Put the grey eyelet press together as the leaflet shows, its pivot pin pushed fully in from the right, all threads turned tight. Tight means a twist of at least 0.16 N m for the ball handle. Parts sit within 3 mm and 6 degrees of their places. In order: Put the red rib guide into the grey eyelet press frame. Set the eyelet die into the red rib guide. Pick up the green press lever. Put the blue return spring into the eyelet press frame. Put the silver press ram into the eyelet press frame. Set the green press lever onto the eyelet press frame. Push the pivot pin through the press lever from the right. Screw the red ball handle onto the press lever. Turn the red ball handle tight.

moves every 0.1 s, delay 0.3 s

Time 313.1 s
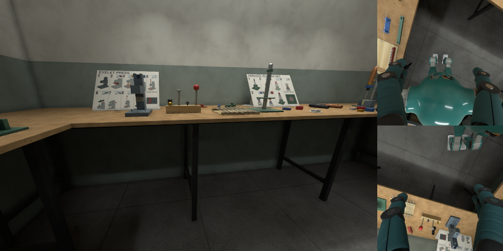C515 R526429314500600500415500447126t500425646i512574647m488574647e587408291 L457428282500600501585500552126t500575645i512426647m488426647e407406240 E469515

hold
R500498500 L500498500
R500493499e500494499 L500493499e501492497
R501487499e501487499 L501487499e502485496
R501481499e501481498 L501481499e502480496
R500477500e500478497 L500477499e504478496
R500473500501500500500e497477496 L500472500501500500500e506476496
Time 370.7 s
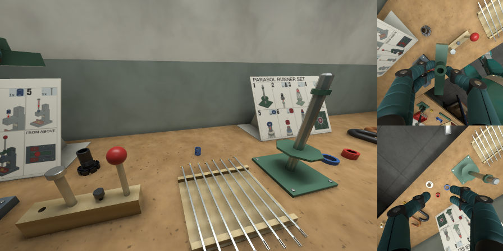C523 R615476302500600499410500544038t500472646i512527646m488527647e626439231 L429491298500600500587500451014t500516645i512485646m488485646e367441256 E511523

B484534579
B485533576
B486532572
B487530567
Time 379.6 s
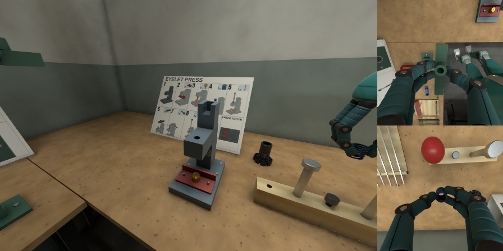C523 R582532301500600500410500543014t500485645i512516646m488515646e625456242 L429491298500600500587500451014t500516645i512485646m488485646e368441256 E511523

R438481504
R438481504
R439482505500500501500e460492533
R438481505e455489531
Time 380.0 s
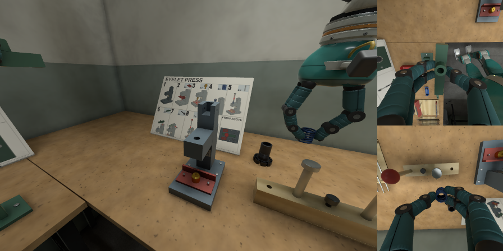C523 R555524303500600500410500543014t500485645i512516646m488515646e615455257 L429491298499600500587500451014t500516645i512485646m488485646e368441256 E511523

R438481505e452490528
R438480505
R441485504
R455501503
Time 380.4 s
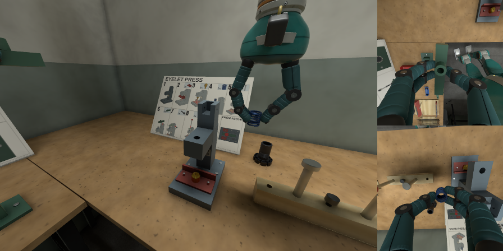C523 R528516305499600499410500543014t500485645i512516646m488515646e597452271 L429491298499600500587500451014t500516645i512485646m488485646e368441256 E511523

R471518502
R488526503
R498524503
R501515501
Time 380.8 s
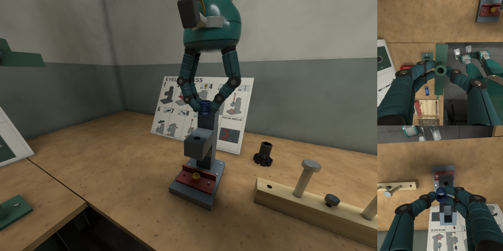C523 R506513307500600499410500543014t500485645i512516646m488515646e577450280 L429491298500600500587500451014t500516645i512485646m488485646e368441256 E511523

hold
R500500500
hold
hold
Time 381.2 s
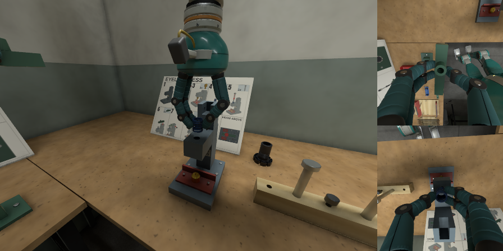C523 R504521308499600499410500543014t500485645i512516646m488515646e573456282 L429491298500600500587500451014t500516645i512485646m488485646e368441256 E511523

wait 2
R500501500
R500502501e499498500
R500504501499500500500e498499501
R499504501
R500504501499500500500
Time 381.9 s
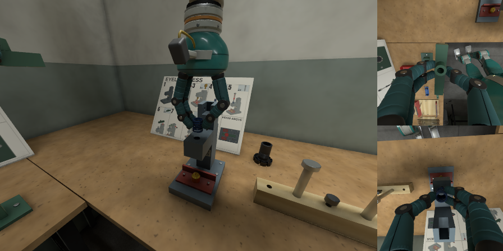C523 R504522308499600499410499543014t500485645i512516646m488515646e574456282 L429491298500600500587500451014t500516645i512485646m488485646e368441256 E511523

R500503501
R500505500499500500500
R500505500
R500504500
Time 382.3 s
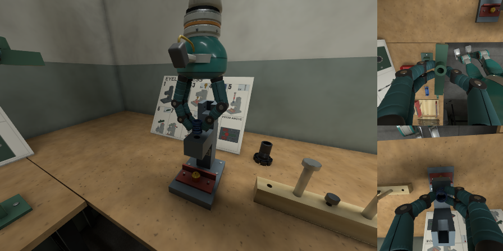C523 R504523309499600498410500543014t500485645i512516646m488515646e573455282 L429490298500600500587500451014t500516645i512485646m488485646e368441256 E511523

R500504500
R500505500
R500505500
R500504500
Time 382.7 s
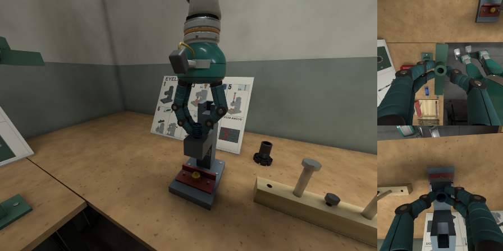C523 R504525309499600497410500543014t500485645i512516646m488515646e573457282 L429490298500600500587500451014t500516645i512485646m488485646e368441256 E511523

R501500500
hold
hold
R500500500
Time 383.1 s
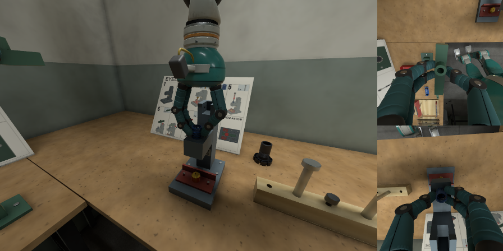C523 R504526309499600498410500543014t500485645i512516646m488515646e572458283 L429491298500600500587500451014t500516645i512485646m488485646e368441256 E511523

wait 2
Rt500505498i500495499m500496499
Rt500501500i500499500m500499500
Rt500499500i500501500m500501500
Rt500498500i500503500m500503500
Rt500497500i500504500m500504500
Rt500493500i500506500m500506500
Rt500491500i500507500m500507500
Ri500505500m500506500
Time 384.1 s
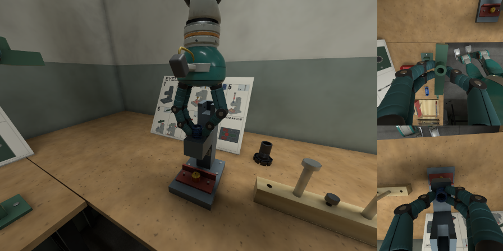C523 R504526309499600498410500543018t500482646i512518647m488517647e573458283 L429490298500600500587500451014t500516645i512485646m488485646e368441256 E511523

hold
hold
R501496500
R501487500
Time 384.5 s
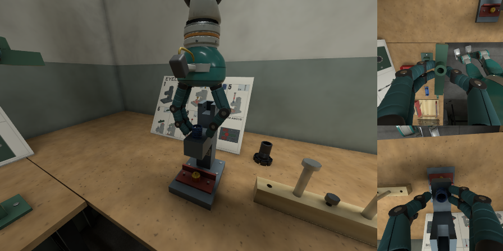C523 R504526309499600498410500543034t500474646i512525647m488524647e573458283 L429490298500600500587500451014t500516645i512485646m488485646e368441256 E511523

R505480499t500498500i500502500m500503500
R516479496
R529485492i500502500m500502500
R544495488
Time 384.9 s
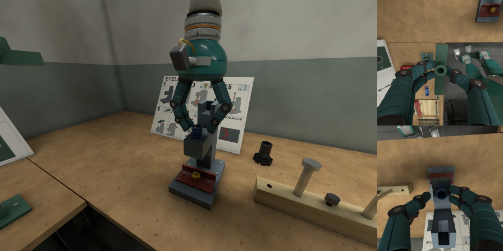C523 R504522309499600498410500543035t500473646i512526647m488526647e573456282 L429490298500600500587500451014t500516645i512485646m488485646e368441256 E511523

R553504485501500500500e548497479
R556507484e549497474
R555507484
R555507484500500499500
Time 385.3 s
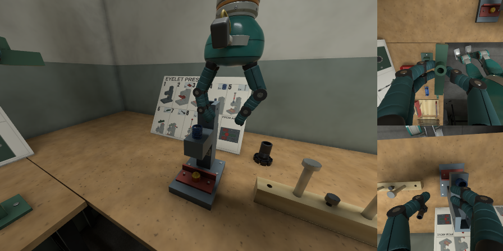C523 R519518305499600498410500543039t500471646i512528647m488528647e585453278 L429491298500600500587500451014t500516645i512485646m488485646e368441256 E511523

R554509484
R548513486
R538518489
R521521494e513505486
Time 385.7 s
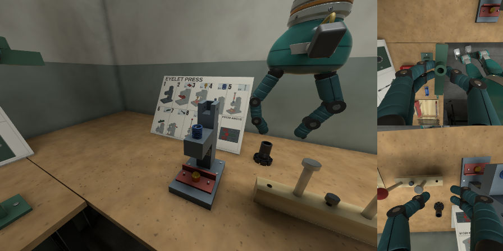C523 R543521298499600500410500543040t500471646i512528647m488528647e606453265 L429490298500600500587500451014t500516645i512485646m488485646e368441256 E511523

R508518498
R501509500
hold
R500500500501500500500
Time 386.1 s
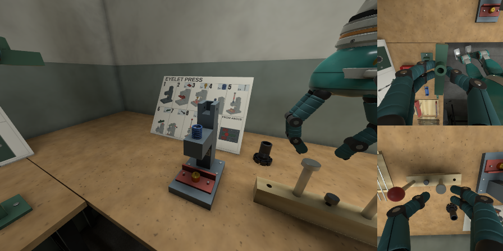C523 R556529294500600499410500543040t500471646i512528647m488528647e617455254 L429490298500600500587500451014t500516645i512485646m488485646e368441256 E511523

R500500500
hold
hold
hold
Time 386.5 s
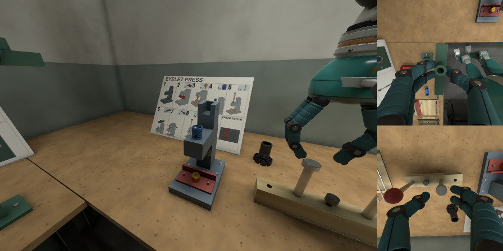C523 R556530294500600500410500543040t500471646i512528647m488528647e617456254 L429491298500600500587500451014t500516645i512485646m488485646e368441256 E511523

R499506500
R498512501
R499514500
R500512500
R500507500
hold
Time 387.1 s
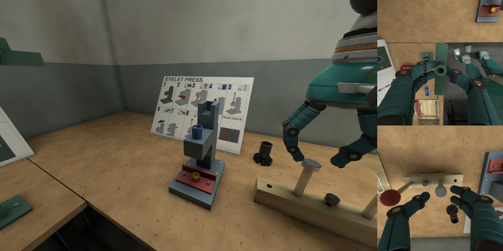C523 R556533294500600500410500543040t500471646i512528647m488528647e617458255 L429491298500600500587500451014t500516645i512485646m488485646e368441256 E511523

hold
Rt500505500i500495500m500495500
Rt500506500
Rt500506500i500495500m500495500
Rt500506500i500495500m500495500
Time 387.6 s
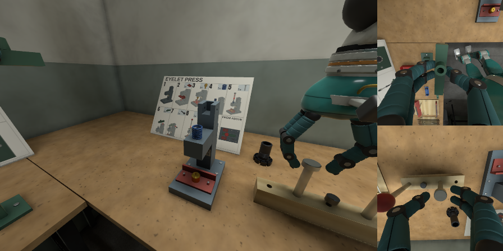C523 R556536294500600500410500543040t500471646i512528647m488528647e617459255 L429491298500600500587500451014t500516645i512485646m488485646e368441256 E511523

Rt500506500i500495500m500495500
Rt500506500i500495500m500495500
Rt500506500i500494500m500495500
Rt500501500i500494500m500495500
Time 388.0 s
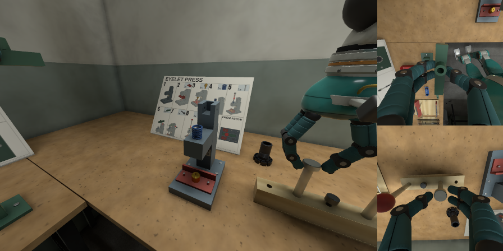C523 R556536294500600500410500543025t500479646i512521647m488521647e617459255 L429491298500600500587500451014t500516645i512485646m488485646e368441256 E511523

Rt500509496i500493497m500493497
Rt500519491i500487494m500487494
Rt500526486i500483492m500482492 Lt500479490i500520491
R500500500t500525488
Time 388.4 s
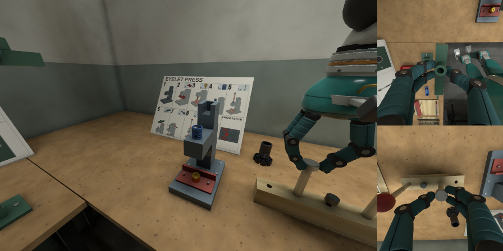C523 R556536294500600500410500543019t500482647i512517647m488518647e617459255 L429491298500600500587500451014t500516645i512485646m488485646e368441256 E511523

Ri500482493
hold
hold
R500490500
R500481500
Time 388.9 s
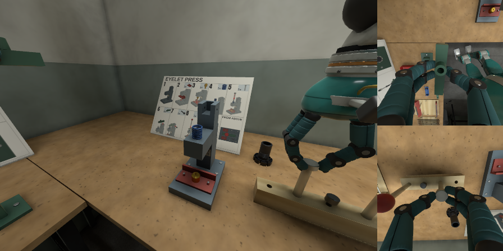C523 R556536294500600500410500543016t500484645i512517646m488517646e617459255 L429491298500600500587500451014t500516645i512485646m488485646e368441256 E511523

R500475500
R499473500
R492469502
R481464505e487482511
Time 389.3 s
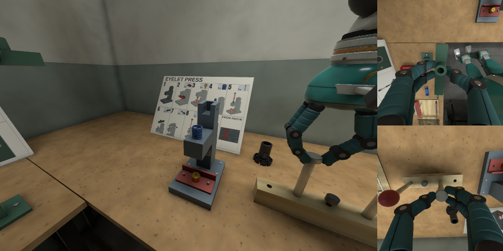C523 R556531294500600500410500543016t500484645i512517646m488517646e617458255 L429491298500600500587500451014t500516645i512485646m488485646e368441256 E511523

R466463510e475481523
R453463513e464482531
R447464514
R447463514
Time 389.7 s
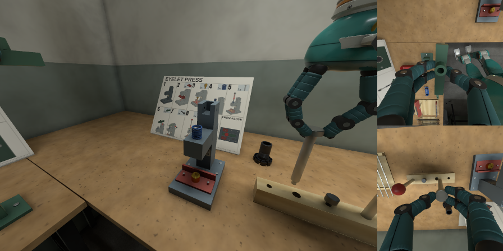C523 R550517296500600500410500543015t500484645i512517646m488517646e615451256 L429491298500600500587500451014t500516645i512485646m488485646e368441256 E511523

R447464514
R447464514500500499500
R448465514e449481517
R452469512e452481511
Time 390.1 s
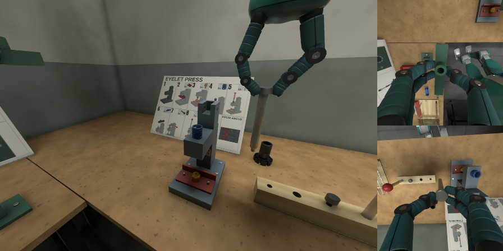C523 R528501302500600500410500543015t500484645i512517646m488517646e598444269 L429490298500600500587500451014t500516645i512485646m488485646e368441256 E511523

R466483510
R480498507
R492504504
hold
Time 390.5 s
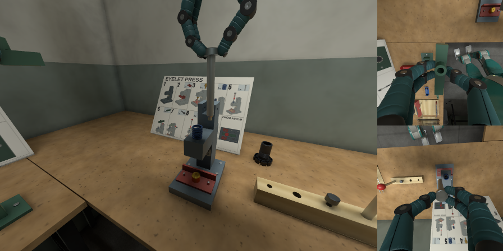C523 R506488307501600499410501543015t500484645i512517646m488517646e576437277 L429491298500600500587500451014t500516645i512485646m488485646e368441256 E511523

R500500500501500501500
hold
hold
hold
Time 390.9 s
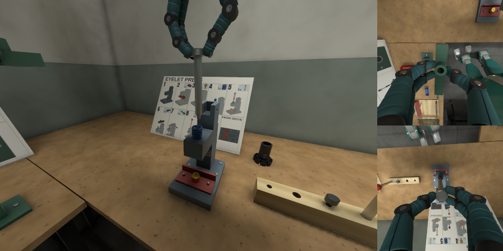C523 R503489309501600500410501543015t500484645i512517646m488517646e570437278 L429491298500600500587500451014t500516645i512485646m488485646e368441256 E511523

hold
R502506498501500502500
R504513497502500503500
R503517498501500503500
R501517499
R500518499
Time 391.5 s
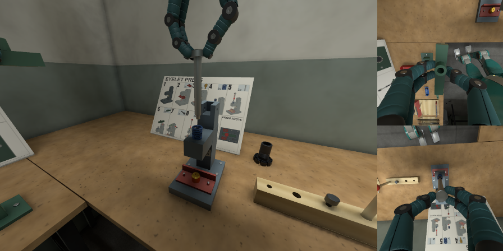C523 R503490309499600501410499543015t500484645i512517646m488517646e572437278 L429491298500600500587500451014t500516645i512485646m488485646e368441256 E511523

R500518499
R500519500
R500520500
R500523500e501509502
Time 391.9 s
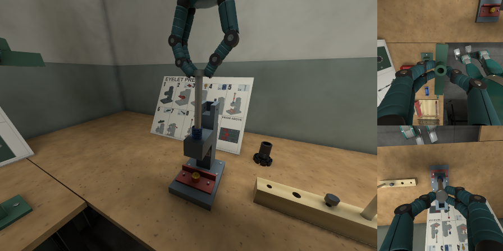C523 R504498308497600502410496543015t500484645i512517646m488517646e575442279 L429491298500600500587500451014t500516645i512485646m488485646e368441256 E511523

R500527499e501510502
R501528499
R501527499
R500523500
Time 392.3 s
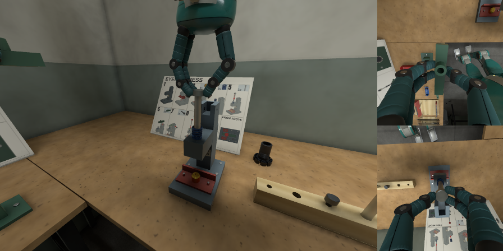C523 R504507308497600502410496543015t500484645i512517646m488517646e575446280 L429491298500600500587500451014t500516645i512485646m488485646e368441256 E511523

R500517500
R500511500
R501506499
R501503499
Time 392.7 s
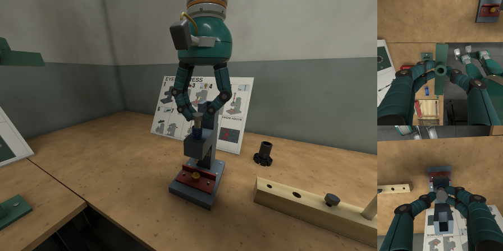C523 R504518308497600502410496543015t500484645i512517646m488517646e575452281 L429491298500600500587500451014t500516645i512485646m488485646e368441256 E511523

hold
hold
Rt500517493i500486495m500486495
Rt500506498i500495499m500495499
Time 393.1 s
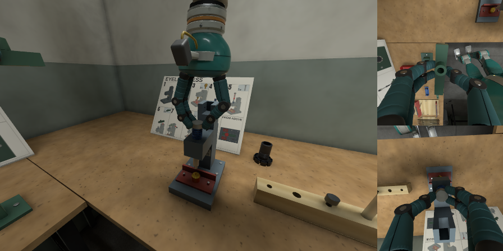C523 R504522308496600502410496543015t500485645i512517646m488517646e575454281 L429491298500600500587500451014t500516645i512485646m488485646e368441256 E511523

Rt500499500i500501500m500501500
Rt500498500i500502500m500502500
R500501500t500497500i500503500m500503500
Rt500496500i500503500m500503500
Rt500491500i500508500m500509500
Rt500492500i500507500m500507500
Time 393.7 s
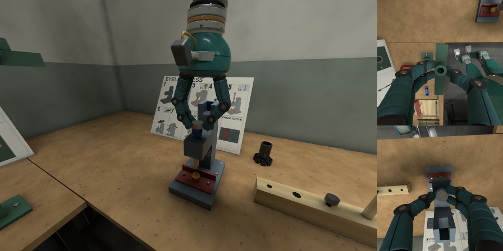C523 R504522308496600502410496543020t500483645i512519647m488520647e575454281 L429491298500600500587500451014t500516645i512485646m488485646e368441256 E511523

Rt500494500m500503500
Ri500501500
R500498500 L501499500500501500500
R500487500 L507500500500507500500
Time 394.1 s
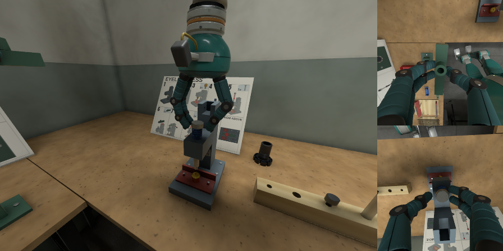C523 R504522308497600502410496543035t500475645i512526647m488527647e575454281 L429491298500600500587500451014t500516645i512485646m488485646e368441256 E511523

R502476499501501500500t500504500i500495500m500495500 L514502500500515500500
R512473496501509499500t500505500i500494500 L524504501500526499500
R525478492500518497500t500505500m500495500e520480490 L533506501500535499500
R542495488500530496500t500506498i500495498m500495498e530485486 L539508502500541499500
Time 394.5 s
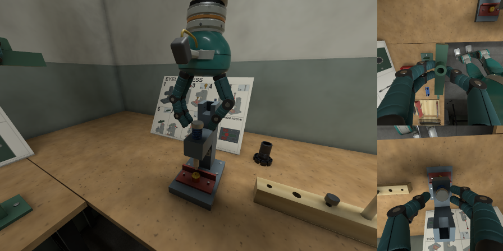C523 R504520308497600502410496543038t500472646i512527647m488527647e575453281 L430491298500600500585500447014t500516645i512485646m488485646e368441257 E511523

R554512483501539495500t500501500i500498500m500499500 L542508502500545499500
R560520481501543494500i500501500 L543508502500546499500
R560521481500544494500i500501501m500501501 L543509501500545499500
R560521482501544494500e538501476 L543509501500546499500
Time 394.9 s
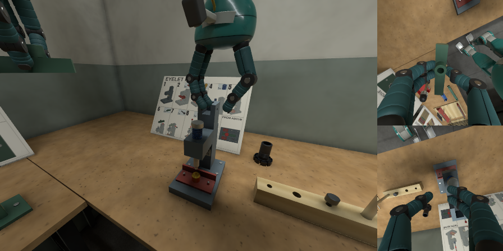C523 R514512305501600503424499565026t500478645i512521647m488521646e583446277 L443494298500600500551500414014t500516645i512485646m488485646e374444270 E511523

R560521482501544494500e536501474 L543508502501546499500e536511532
R558519482501542494500e533503473 L543508502501546499500e537511529
R554517483500539494500e529504473 L543507501501546499500e539511526
R542516486500531495500e522505479 L542510501500546499500e540513523
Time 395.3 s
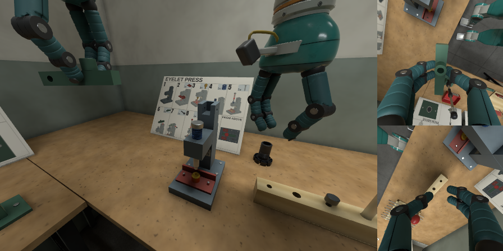C523 R540521297511599501479502598026t500478645i512521647m488522647e601447268 L462498299501600500484500401014t500516645i512485646m488485646e388450287 E511523

R527509492500520497500 L542508502501546499500e540512520
R513505496500510498500 L542509501501546499500e541512517
L542508501501546499500e540512514
R500499500 L539509502501543498500e537509510
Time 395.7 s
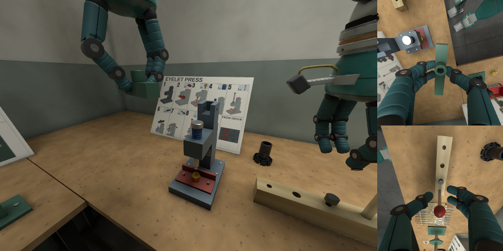C523 R563529290517598493535500594026t500478645i512521647m488522647e614448256 L480502300502600500425501434014t500516645i512485646m488485646e405455299 E511523

L534513503501537499500
L523516505501523499500
L512518505501511499500
L503512504
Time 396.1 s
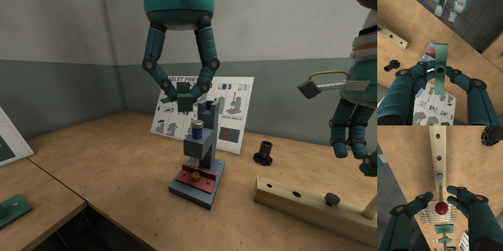C523 R567530289518598492544500590026t500478645i512521647m488522647e615449255 L498506300503600500400503496014t500516645i512485646m488485646e423460306 E511523

hold
L500499500
hold
hold
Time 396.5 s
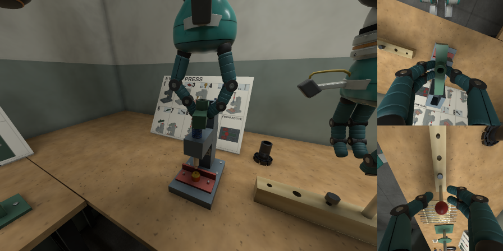C523 R567529289518598492543500590026t500478645i512521647m488522647e615448255 L505513302503600501402503519014t500516645i512485646m488485646e429464307 E511523

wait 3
L500501502
L501503504501500501500
L501505505
L501504505
L501503505
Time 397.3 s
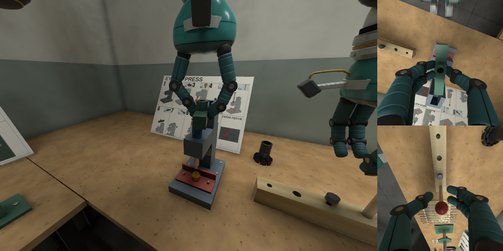C523 R567529289518598492543500590026t500478645i512521647m488522647e615448255 L505513303504600501402503518014t500516645i512485646m488485646e429465307 E511523

L502501505
L502500504500502501500
L501499502500505501500
L498499502500508500500
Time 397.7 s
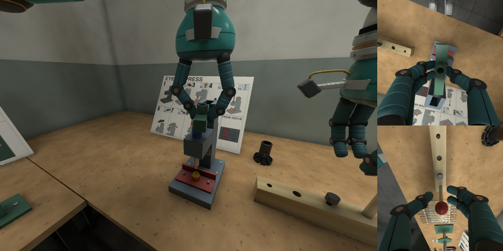C523 R567529289518598492543500590026t500478645i512521647m488522647e615448255 L506515305503600501402502518014t500516645i512485646m488485646e429466307 E511523

L496499503500510499500
L496499505500511500500
L497499507500511500500
L499500509500510500500
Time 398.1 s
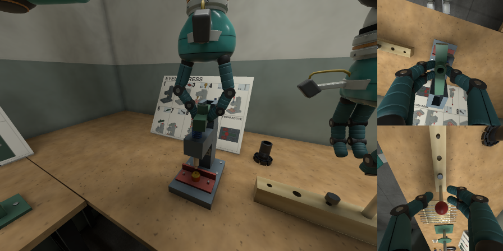C523 R567529289518598492543500590026t500478645i512521647m488522647e615448255 L506515306502600501403501525014t500516645i512485646m488485646e430466307 E511523

L501500511501508500500
L503500511
L504499511500501500500
L504499508
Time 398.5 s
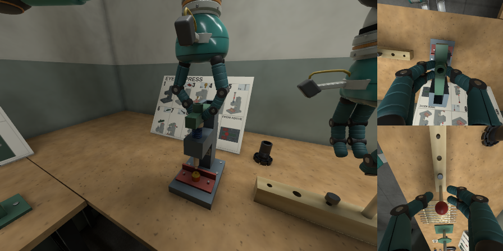C523 R567529289518598492543500590026t500478645i512521647m488522647e615448255 L504516310502600501408502540014t500516645i512485646m488485646e428466307 E511523

L502499505
L501499503
hold
hold
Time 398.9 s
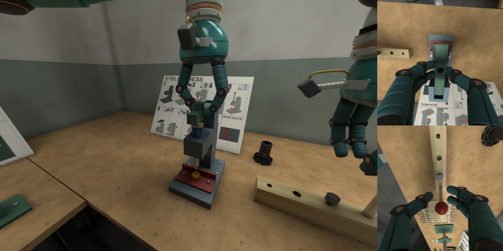C523 R567529289518598492543500590026t500478645i512521647m488522647e615448255 L506516314502600501410502544014t500516645i512485646m488485646e430466307 E511523

hold
L501500500
L501501501
L501501501
L501501502
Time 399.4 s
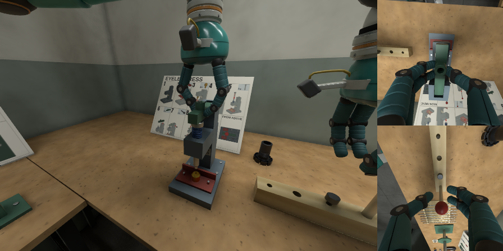C523 R567529289518598492543500590026t500478645i512521647m488522647e615448255 L506516315502600501410502543014t500516645i512485646m488485646e430466307 E511523

L501501502
L501501501
L500499500
Lm500518493
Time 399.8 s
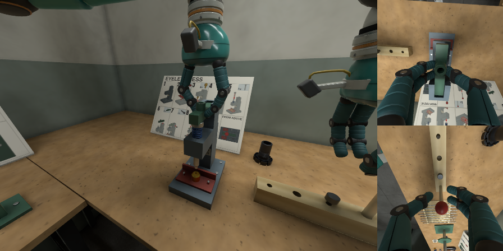C523 R567529289518598492543500590026t500478645i512521647m488522647e615449255 L507516315502600501410502543014t500516645i512485646m488485646e431467307 E511523

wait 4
L500501500t500488495i500511495m500510496
Lt500499500i500501500m500501500
Lt500501500i500499500m500499500
Lt500502500i500497500m500497500
Lt500503500i500497500m500497500
Lt500507500i500493500m500492500
